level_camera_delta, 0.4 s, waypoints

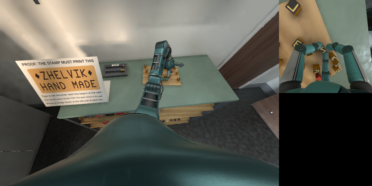R 196 560 453, 4 93 -37, -82 -18 -54, 17, tips 0 -19 152, 9 5 148, -18 10 152. Base. Camera 599, 0 86 51, 100 0 0

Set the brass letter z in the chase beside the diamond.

R495466506504505501488t500504498i503502501m507496497 B500500500
